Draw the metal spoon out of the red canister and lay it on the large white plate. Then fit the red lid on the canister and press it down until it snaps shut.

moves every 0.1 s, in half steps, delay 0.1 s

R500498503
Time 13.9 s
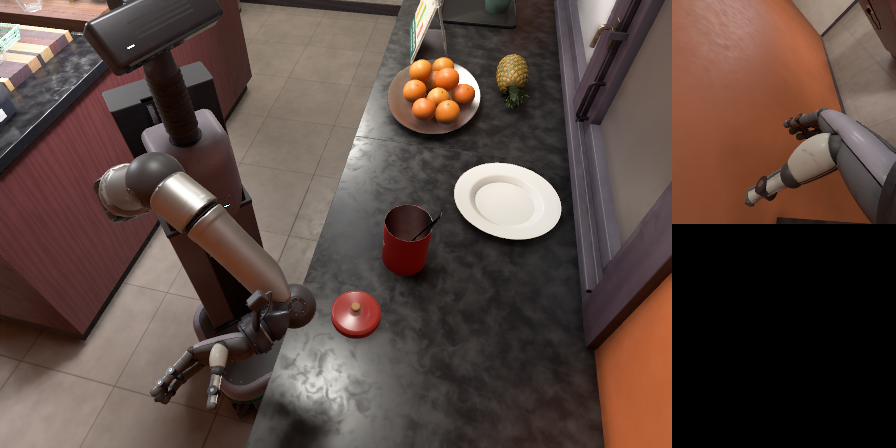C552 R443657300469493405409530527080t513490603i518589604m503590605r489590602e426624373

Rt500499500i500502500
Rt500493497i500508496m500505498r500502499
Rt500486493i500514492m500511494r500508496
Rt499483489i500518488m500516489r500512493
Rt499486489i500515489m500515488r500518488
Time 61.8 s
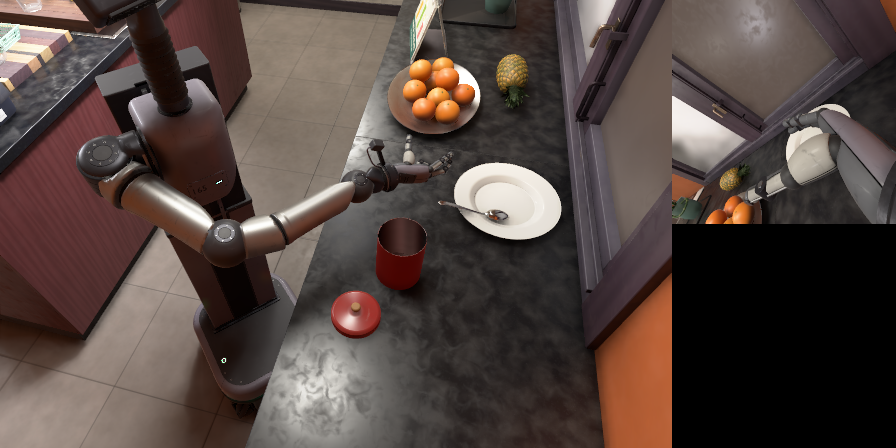C552 R548670440545495589587522457080t513491604i520588605m505589605r492534556e444667374

R440510412488514508500t500511501i500489500m500488500
R430512398482518511500i500490500m500488500
R423512392478522512500t500504499i500489500m500488500
R422512390472526515500t500501498i500490500m500488500
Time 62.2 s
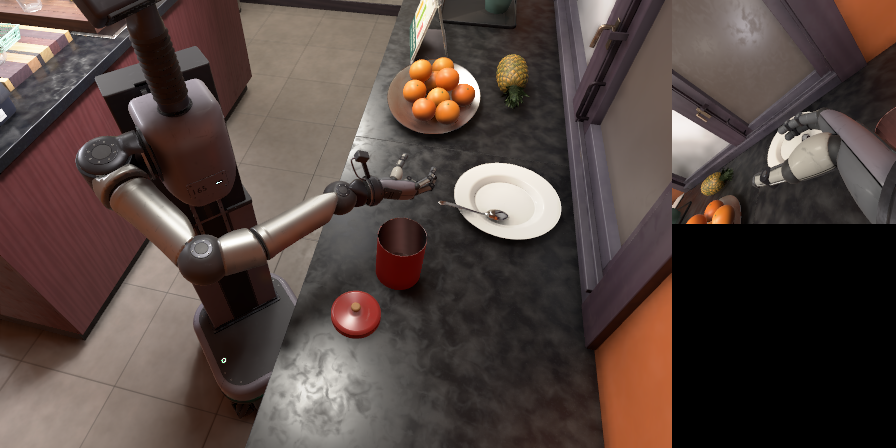C552 R539672427552503585583523449055t513505606i519571606m505573605r492534555e436664363

R422512390470530518500t500505499i500496500m500495500
R422510390468532520500t500508500i500498500m500496500e422424437
R423512389468532520500t500502500i500497500e420430448
R423514389467532518500t501509499i500493499m500493498r500500498e420430457
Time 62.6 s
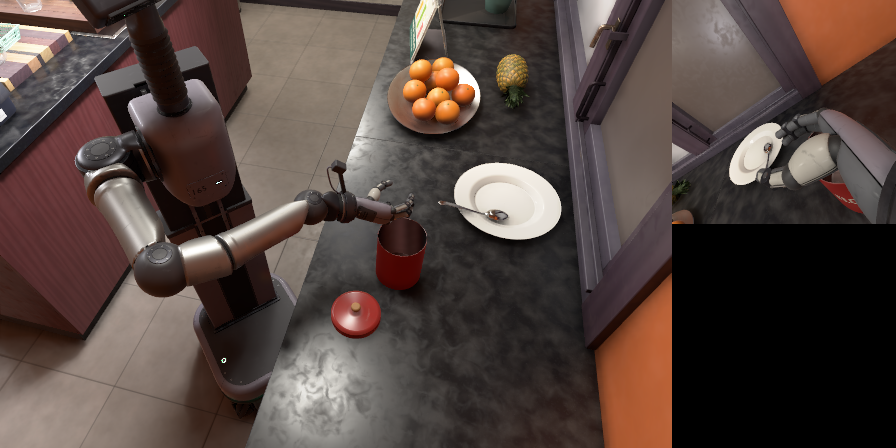C552 R528675409563520575572520433041t513511605i519564606m505565605r492534555e424653351

R423520392467532518500t500500499i500499500m500499500r500500501e423438465
R425530393470530518500t500510498i500497499m500496499r500500499
R428546398471528517500t499500500i500503500m500503501r500500501
R432560402472526515500
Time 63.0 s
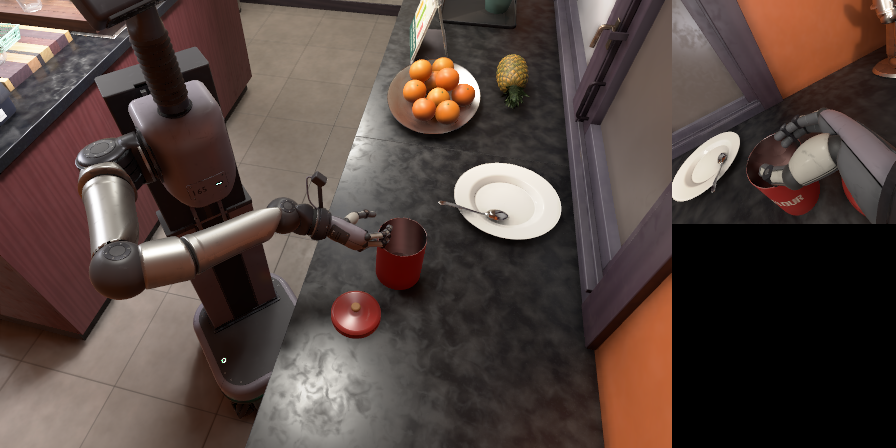C552 R516679391572538558558514419031t513517604i519560605m505561605r492534555e413644345

R438574408475526515500
R441584413477524514500
R446588420479522514500
R449586426481520512500
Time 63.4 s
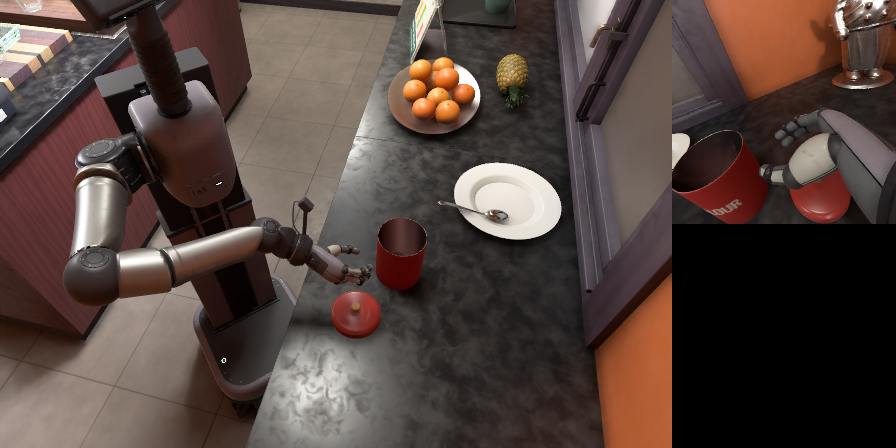C552 R506691376575551542545507411035t512515604i520563605m505564605r492534555e404644342

R455576437483516509500
R465562449488512508500
R477542466490510505500
R488522481494506503500
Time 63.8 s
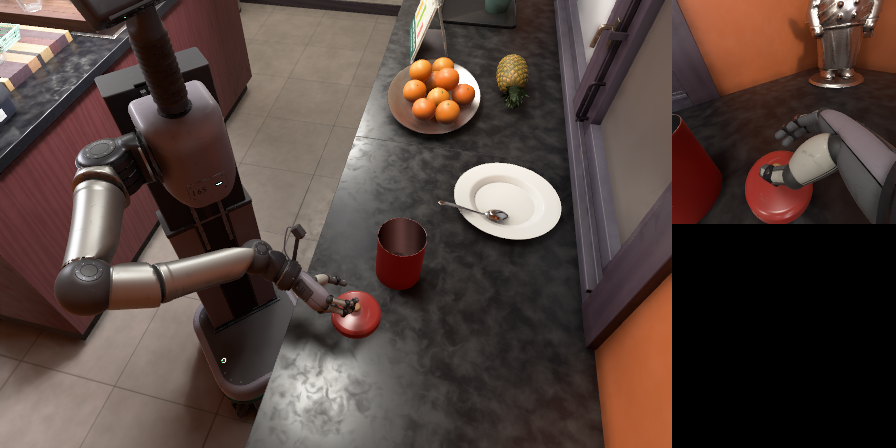C552 R500702366576557531537501407036t512515604i520563605m505564605r492534555e399648340

hold
hold
hold
R502502504t500501500m500499500
R509514505t501503500i500499500m500498500
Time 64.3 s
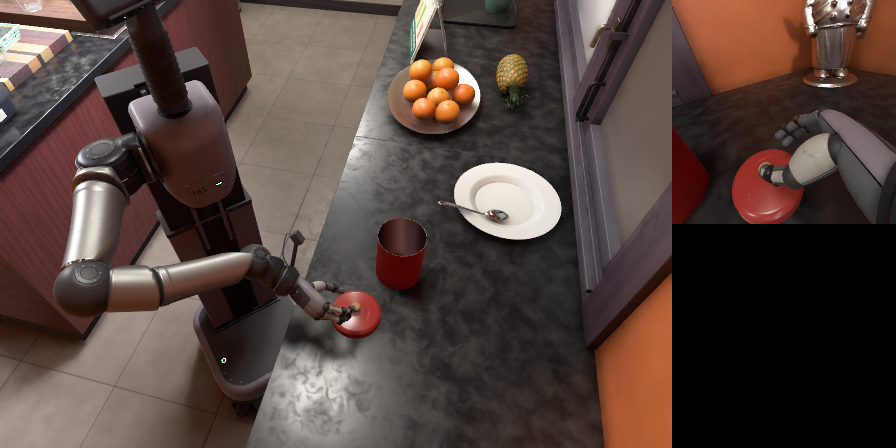C552 R499704364576559529536500407036t512515604i520563605m505564605r492534555e398649340

R517528508t501508499i500497500m500496499r500500498e516532504
R526544510t500502500i500499500m500499500r499500500e529540507
R530550511t500505499i500497500m500497499r500500499e530544509
R527548512t500502500i500496500m500496500r500500501
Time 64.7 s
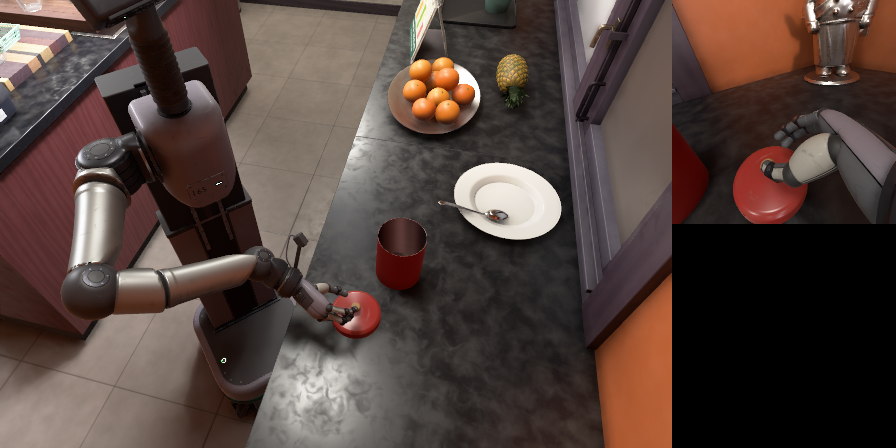C552 R500708364576559529536500407028t513520604i519561605m505561605r492534555e400653340

R523540510
R514526508t500502501i500496500m500496501
Ri500496500m500496500
Rt500503500i500496500m500495500
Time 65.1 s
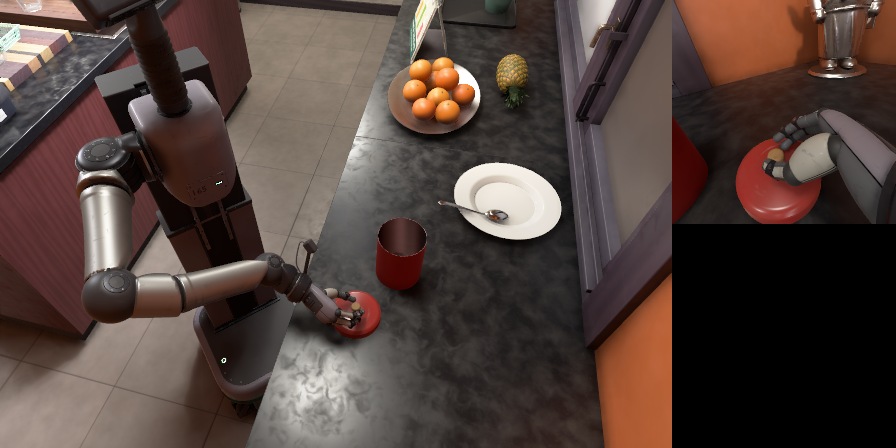C552 R504715366576559529536500407022t513522604i519557605m505557605r492534555e404658342

Rt500504500i500496500m500495500
Rt499500500i500496500m500495500
Ri500496500m500495500
Ri500496500m500499499
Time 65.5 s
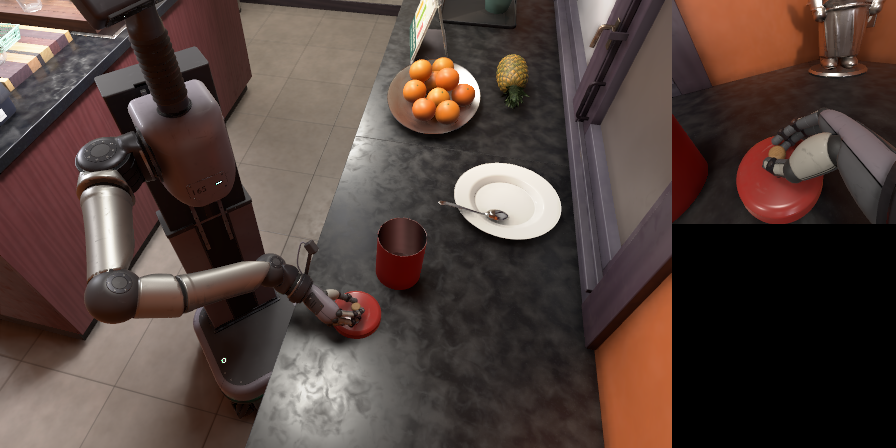C552 R505715366576559529536500407016t513523605i520552605m505552606r491534555e405658342

Ri500495500
Ri500495500
Rt500502500i500499500m500499500
Rt500507498i500499499m500497499r500500499
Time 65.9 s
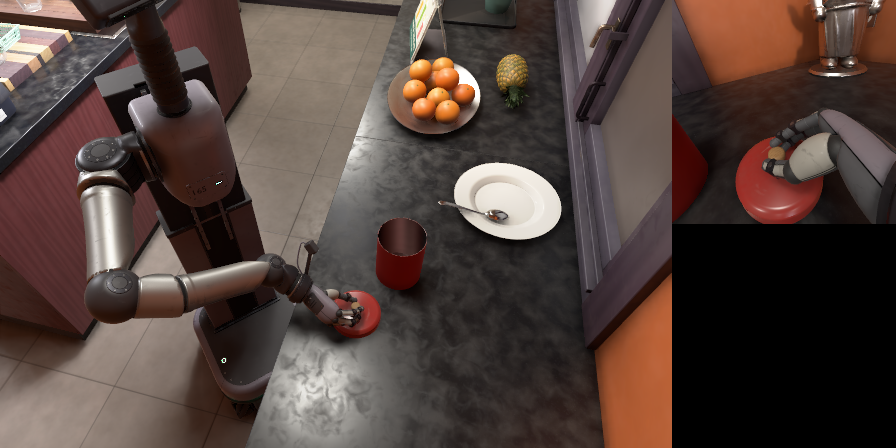C552 R505715366576559529536500407015t513522605i520548606m505551605r491534555e405658342

Rt501512497i499497498m500495498r500500498
Rt501513497i499495498m500495498
Rt500509498r500500498
R501498501t500507499i499496499m500496499r500500498
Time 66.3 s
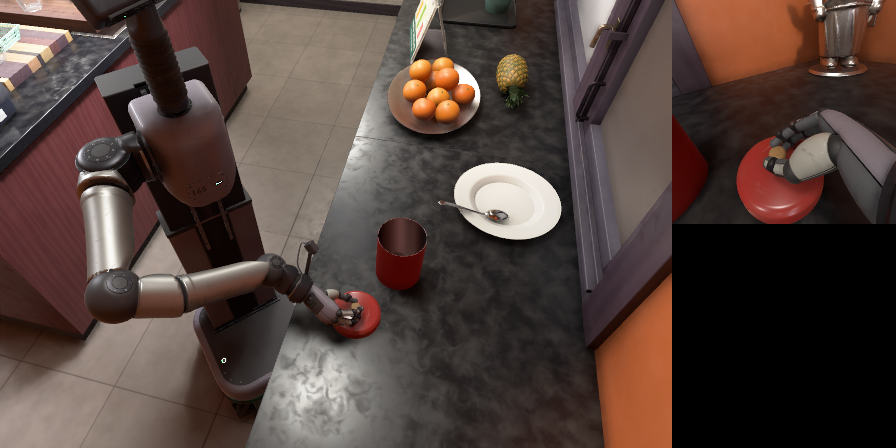C552 R505715366576559529536500407012t513525604i520548605m505551605r492534554e405658342

Rr500500498
Rr500500498
Rr500500498
hold
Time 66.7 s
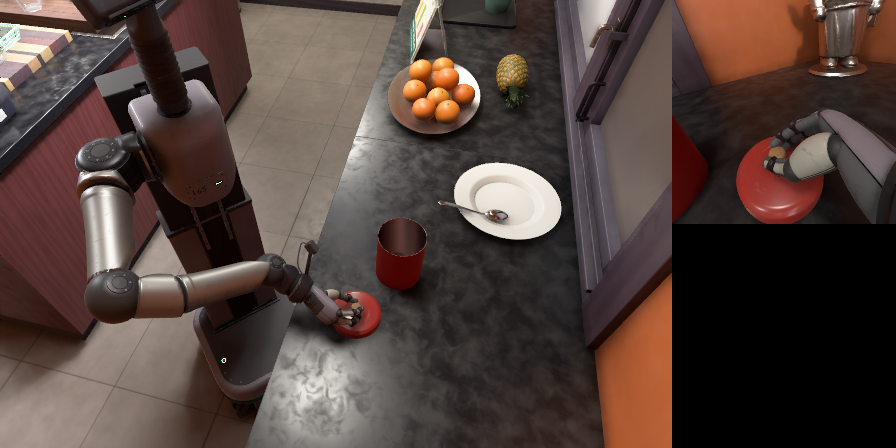C552 R505715366576559529536500407012t513524605i520548605m505551605r492534551e405658342

Rr500500498
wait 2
R502484504r500501499
R503464506
R506434508500498500500
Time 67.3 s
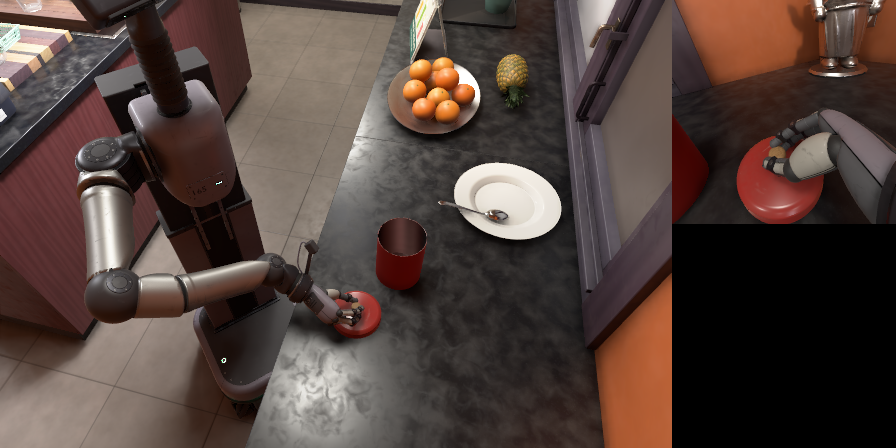C552 R505714366576559529536500407012t513524605i520548605m505551605r492535549e405658342

R507410510
R509386511t500509498i500496499m499494498r500501499
R512370514500498500500e493408502
R515364519500496500500t500510497m500493497e498406509
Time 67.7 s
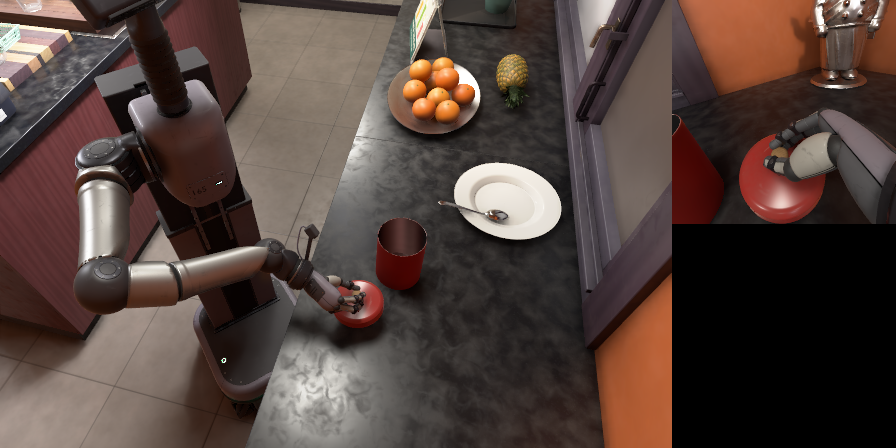C552 R506701367576558529536500407009t513526605i520545605m505550605r491535548e405650342

R521364527t500510497i499497499m500492497e505408515
R536378547499494501500t500511497e527418524
R555398564499494501500
R571432582500492500500
